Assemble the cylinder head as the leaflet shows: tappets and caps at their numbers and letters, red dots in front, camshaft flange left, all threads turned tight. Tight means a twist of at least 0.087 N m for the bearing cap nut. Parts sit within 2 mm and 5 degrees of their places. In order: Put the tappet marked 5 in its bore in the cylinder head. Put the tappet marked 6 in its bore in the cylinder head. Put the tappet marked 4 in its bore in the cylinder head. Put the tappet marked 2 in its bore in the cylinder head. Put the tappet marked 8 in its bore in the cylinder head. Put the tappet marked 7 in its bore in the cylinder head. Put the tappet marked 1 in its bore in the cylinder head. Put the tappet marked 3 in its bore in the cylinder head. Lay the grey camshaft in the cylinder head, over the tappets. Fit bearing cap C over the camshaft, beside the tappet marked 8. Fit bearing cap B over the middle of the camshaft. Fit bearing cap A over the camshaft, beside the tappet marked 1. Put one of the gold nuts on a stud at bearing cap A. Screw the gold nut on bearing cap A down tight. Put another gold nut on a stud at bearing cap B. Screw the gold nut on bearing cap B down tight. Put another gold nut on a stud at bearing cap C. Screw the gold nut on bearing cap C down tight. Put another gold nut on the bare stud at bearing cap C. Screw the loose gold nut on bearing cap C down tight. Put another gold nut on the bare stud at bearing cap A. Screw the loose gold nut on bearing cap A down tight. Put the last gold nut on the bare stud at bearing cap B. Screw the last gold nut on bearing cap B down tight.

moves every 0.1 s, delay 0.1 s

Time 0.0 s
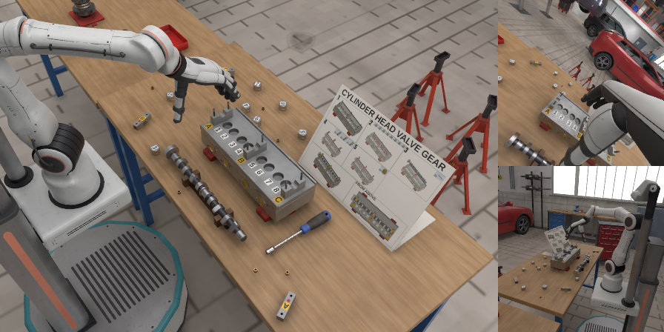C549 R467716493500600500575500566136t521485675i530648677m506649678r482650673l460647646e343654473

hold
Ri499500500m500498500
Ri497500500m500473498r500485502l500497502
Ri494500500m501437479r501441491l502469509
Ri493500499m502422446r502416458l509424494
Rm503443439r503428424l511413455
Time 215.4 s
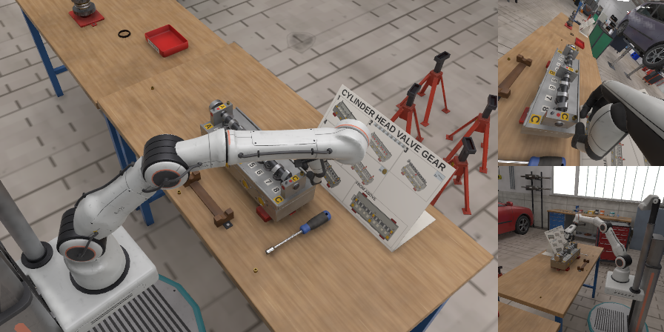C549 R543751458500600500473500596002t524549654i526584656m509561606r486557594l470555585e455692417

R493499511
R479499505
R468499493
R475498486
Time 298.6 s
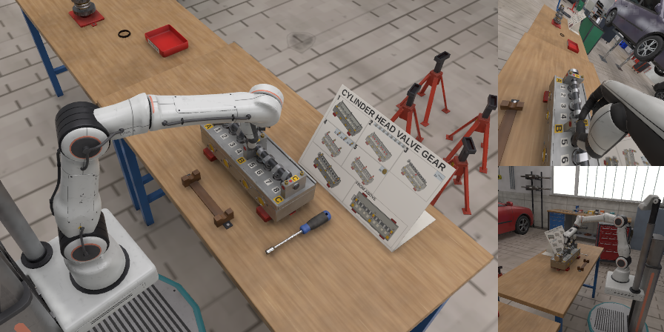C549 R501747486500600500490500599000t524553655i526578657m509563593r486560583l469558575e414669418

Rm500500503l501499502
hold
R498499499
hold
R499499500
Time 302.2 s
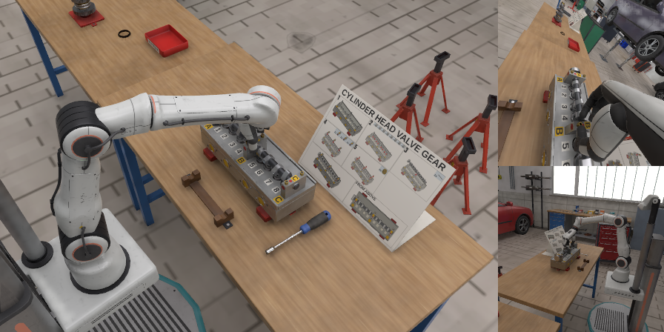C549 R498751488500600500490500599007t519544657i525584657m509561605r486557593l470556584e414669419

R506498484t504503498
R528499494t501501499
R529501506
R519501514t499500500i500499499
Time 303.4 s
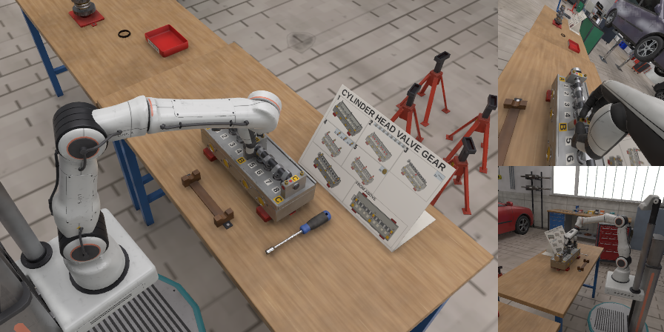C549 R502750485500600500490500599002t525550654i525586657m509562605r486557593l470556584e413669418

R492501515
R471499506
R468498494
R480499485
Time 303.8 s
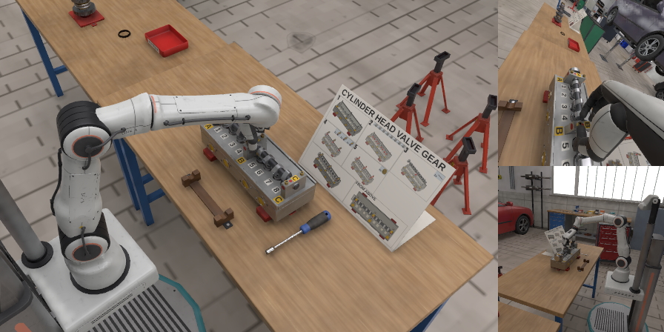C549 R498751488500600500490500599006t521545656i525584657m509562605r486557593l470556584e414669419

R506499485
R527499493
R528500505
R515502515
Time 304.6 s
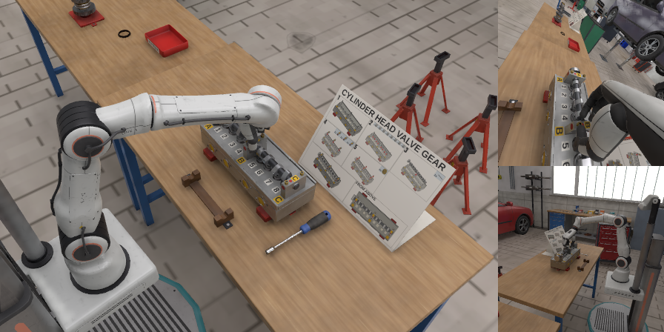C549 R498751488500600500490500599007t521545656i525584657m509562605r486557593l470556584e414669419

R505499485
R527500493
R529500505
R516501514
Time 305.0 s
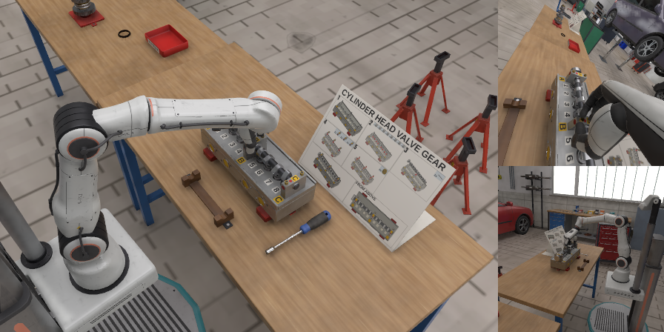C549 R502750485500600500490500599002t525550654i525586657m509562605r486557593l470556584e413669418

R491501515
R471499506
R469498494
R482499485
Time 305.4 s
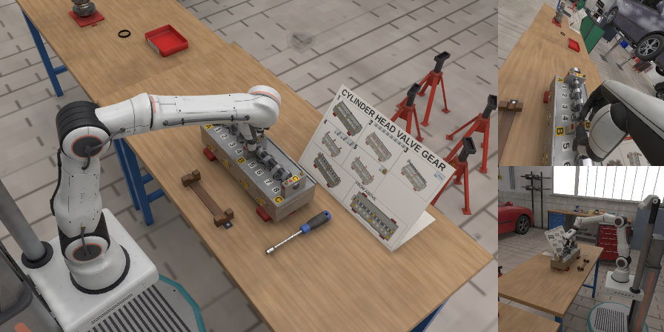C549 R498751488500600500490500599006t522545656i525584657m509562605r486557593l470556584e414669419

R506499485
R527499493
R528500505
R518501514
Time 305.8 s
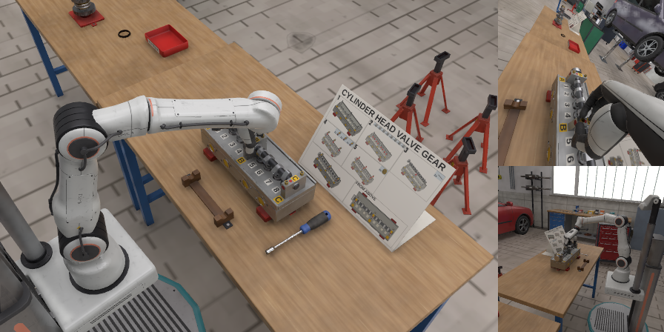C549 R502750485500600500490500599002t525550654i525585657m509562605r486557593l470556584e413669418

R493501515
R471499506
R468498493
R478498484
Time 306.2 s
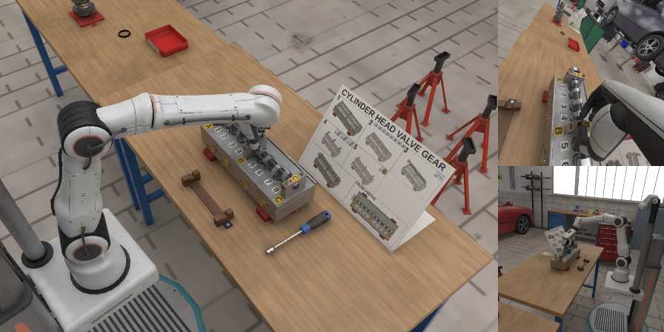C549 R499751488500600499490501599006t518545656i525584657m509562605r486557593l470556584e414669419

R505499485t504503499
R527499493t500501500
R528500506
R520500514t499500500
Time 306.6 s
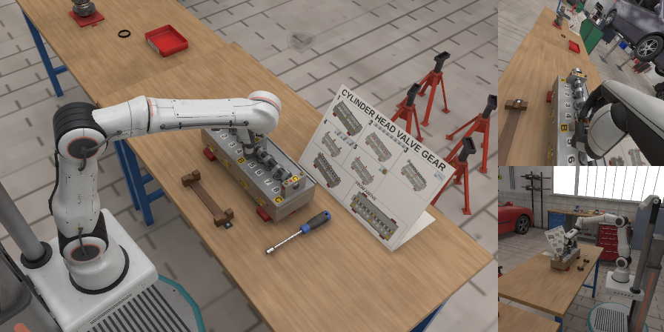C549 R501750485500600500489500599002t525550655i526585657m509562605r486557593l470556584e413669418

R493502515
R471500506
R469498493
R479498484
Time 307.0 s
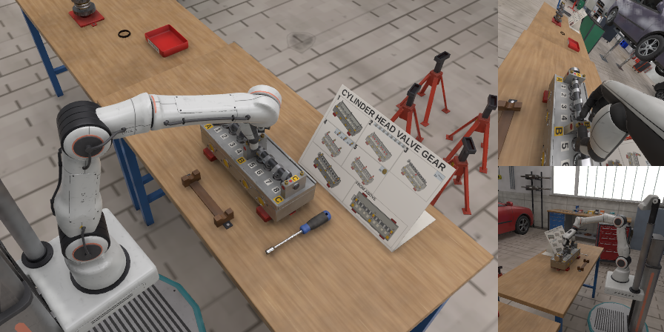C549 R499751488500600499490501599007t518545656i525584657m509562605r486557593l470556584e414669419

R504499485t504504499
R527499493t501501500
R529500505
R515502515
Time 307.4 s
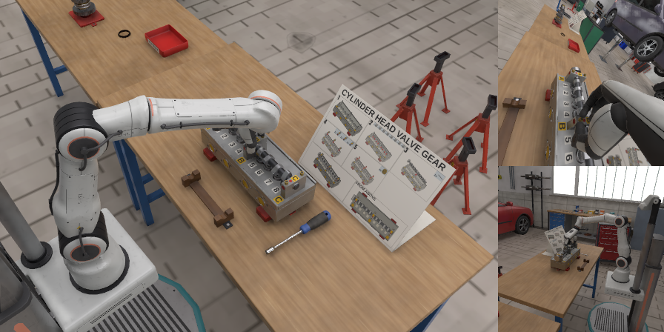C549 R503750485500600500490500599002t525550654i525585657m509562605r486557593l470556584e413669418

R491501515
R471499505
R468498493
R478498484t508502499
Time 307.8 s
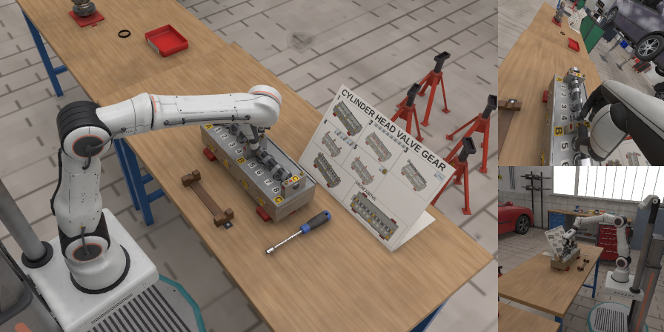C549 R499751488500600499490501599006t517545656i525584657m509562605r486557593l470556584e414669419

R504498485t504503499
R527499493t501501500
R530501502
R522501505
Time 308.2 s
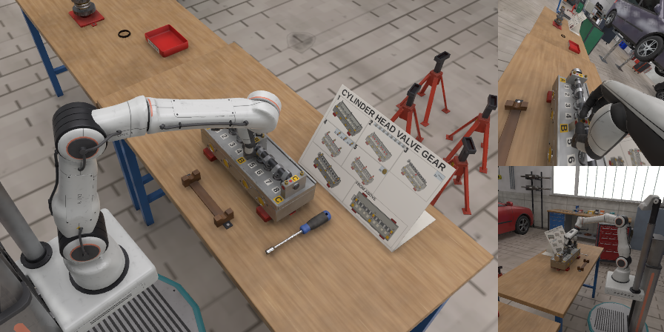C549 R501750485500600500489500599002t525550655i526585657m509562605r486557593l470556584e413669418

R504502505
hold
hold
hold
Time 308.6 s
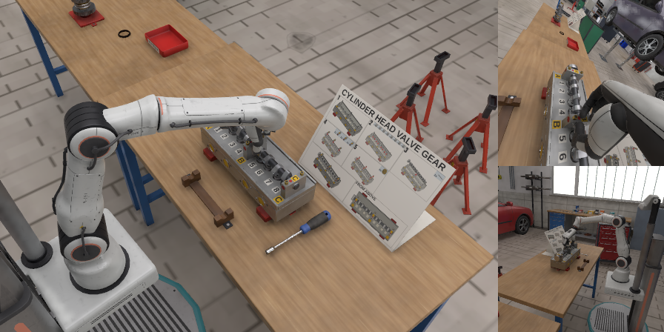C549 R505751487500600500490500599001t525550655i525584657m509562605r486557593l470556584e418670419

hold
R498499507
R495499512
R481500507
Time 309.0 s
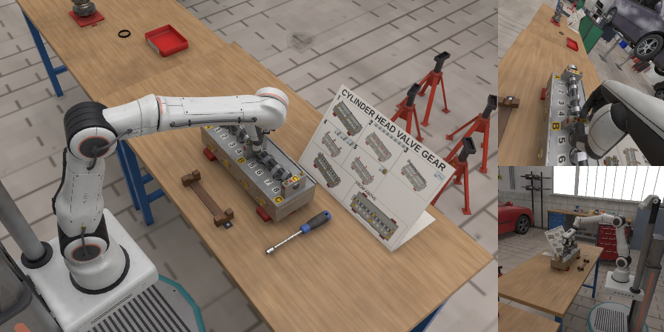C549 R504751489500600500490500599001t525550655i525584657m509562605r486557593l470556584e418670420

R468499498
R473499490
R486499486
R514500492t506503499
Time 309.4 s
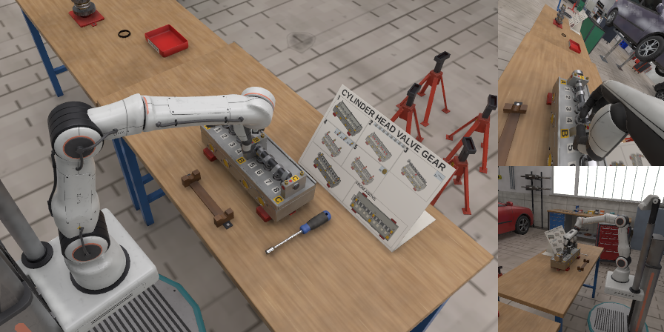C549 R496751487500600500490500599003t523549655i525584657m509562605r486557593l470556584e410668417

R531500501t501500499
R524501509
R504501512t499500500
R481499507t499500500
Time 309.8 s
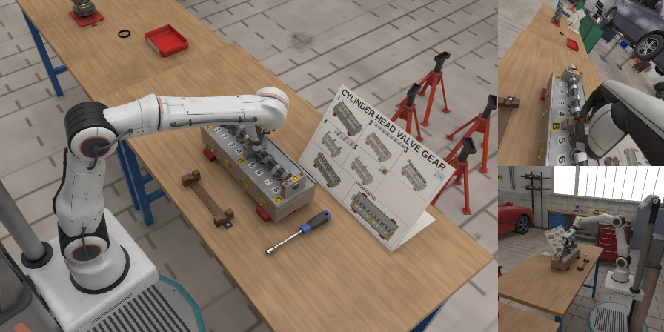C549 R504751489499600500490500599002t525550654i525584657m509562605r486557593l470556584e418671420

R467498499
R472499491
R487500487t510505499
R516500491t504504499
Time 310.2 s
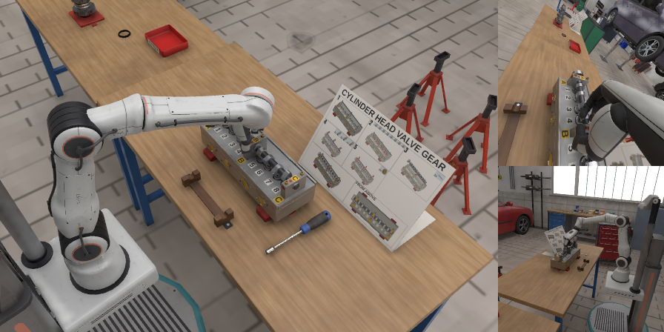C549 R495751487500600500490500599003t523548655i525584657m509562605r486557593l470556584e410668417

R531499500t501501500
R523501509
R503501512
R480499507
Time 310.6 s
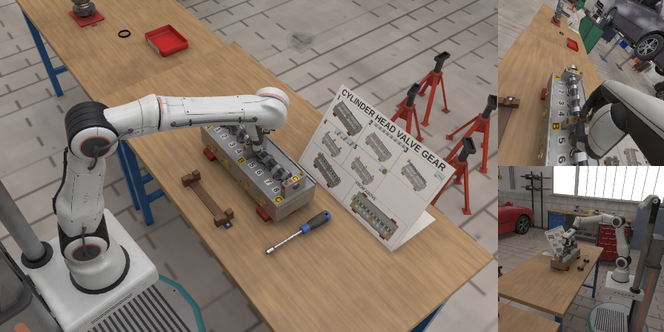C549 R505751489499600500490500599001t525550655i525584657m509562605r486557593l470556584e418671420

R467498499
R473499491
R487499487t510505499
R515500492t504503499
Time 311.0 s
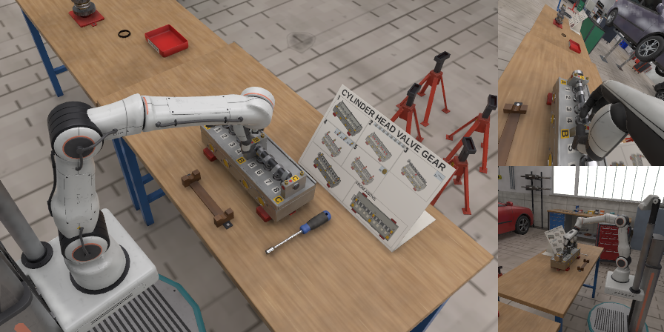C549 R496751487500600500490500599003t523549655i525584657m509562605r486557593l470556584e410668417

R531500500t501501500
R522501508
R504500512m499500500
R480499507i501500500
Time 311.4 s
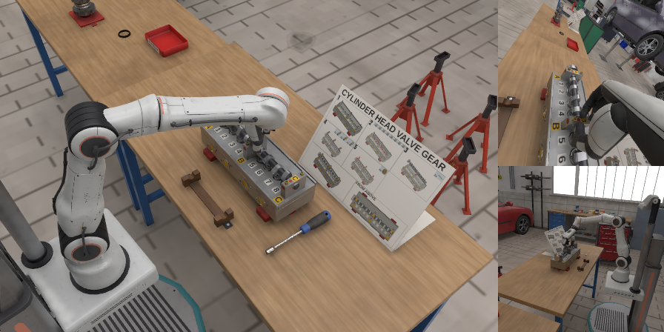C549 R504751489499600500490500599001t525550655i525584657m509562605r486557593l470556584e418671420

R467499499
R473499491t505501500
R486500487t510503499
R514500492t505503499i499500500m501500500
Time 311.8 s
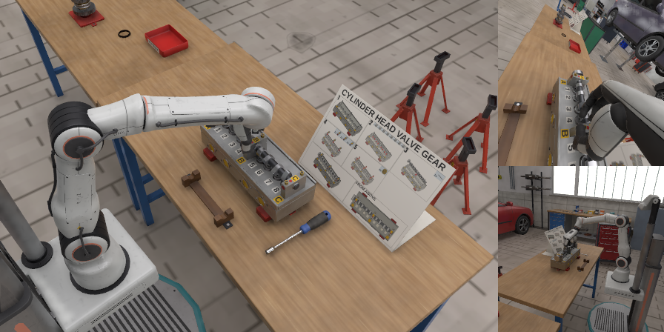C549 R496751487500600500490500599002t523549655i526584657m508562605r486557593l470556584e411668417

R531500500t501500500
R523501508
R504500512
R480499507
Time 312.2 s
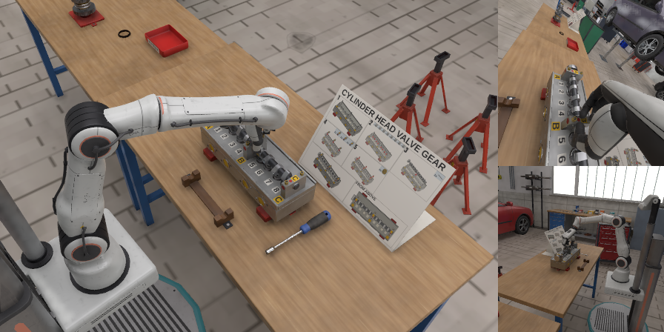C549 R505751489499600500490500599002t525550655i526584657m509561605r486557593l470556584e418671420

R467499499
R472499490
R486499486t514502500
R513500492t507504499
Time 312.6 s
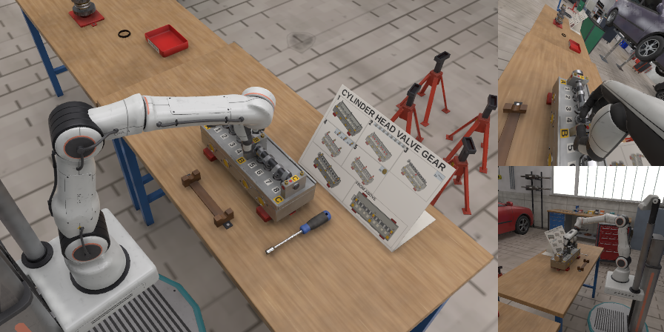C549 R496751487500600500490500599003t522548655i526584657m509561605r486557593l470556584e411668417

R531500500t501501499
R523501502
R508500500
hold
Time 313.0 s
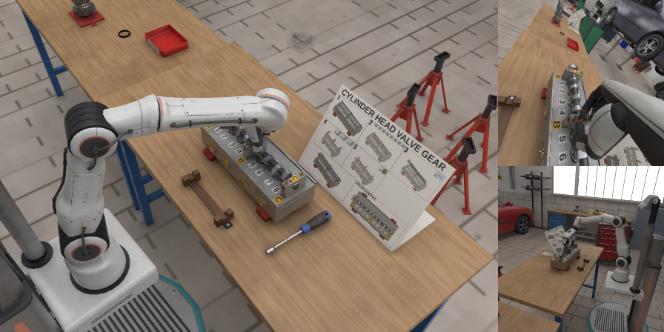C549 R505751487499600500490500599001t525550654i526584657m509561605r486557593l470556584e418670419

hold
R498499506
R495499512
R480500507
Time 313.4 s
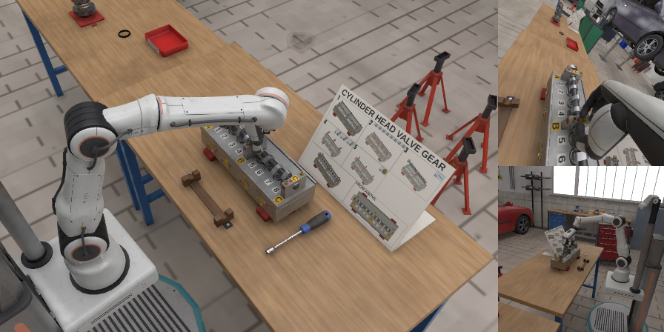C549 R504751489500600500490500599002t525550654i526584657m509561605r486557593l470556584e418670420

R468499499
R472499490
R486499485
R511500491t512504499
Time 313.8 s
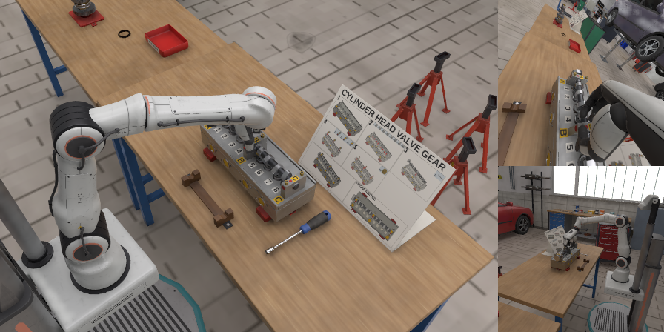C549 R496751487500600500489500599003t521548655i526584657m509561605r486557593l470556584e411669418

R531500501t502501500
R524502509
R504501512t498500500
R480499507
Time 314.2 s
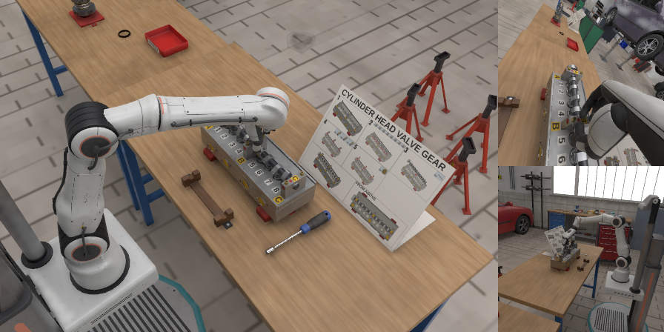C549 R505751489499600500490500599001t525550654i526584657m509561605r486557593l470556584e418671420

R467498498
R473498490
R486498485t515500501
R506498488t520498501
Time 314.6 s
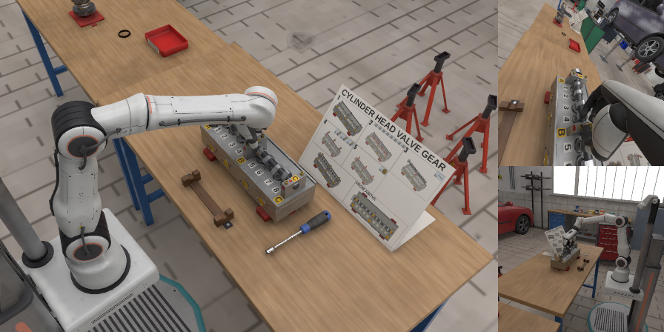C549 R499751488501600500489500599000t506553653i526584657m509561605r486557593l470556584e411669418

R523498498t516500500
R523501509t502500500
R505502513t499500500
R481499507t497500500
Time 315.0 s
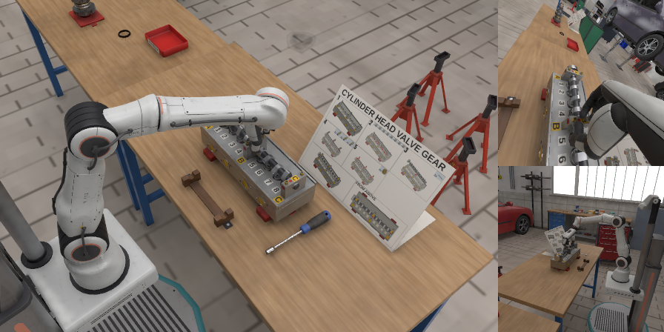C549 R504751489499600500490500599002t527550655i526584657m509561605r486557593l470556584e418671420

R467498498
R472499491
R490500488t507506499
R517500492t501502499
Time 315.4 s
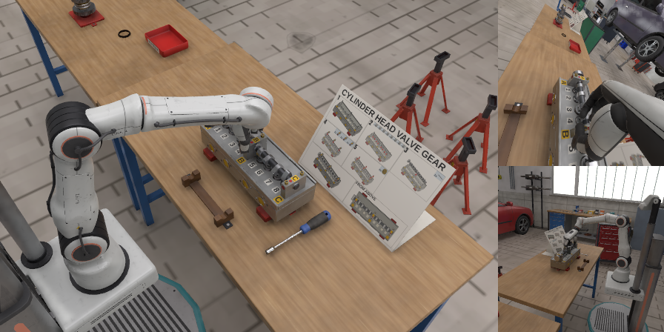C549 R495751487501600500490500599003t524549655i526584657m509561605r486557593l470556584e410668417

R531499498
R519501502
R498502501
R489500500
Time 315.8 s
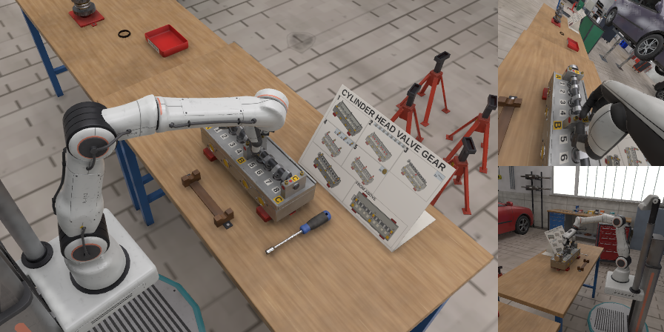C549 R503751487499600500490500599001t525550654i526584657m509561605r486557593l470556584e417670419

R492500500
R496500499
hold
R499499499
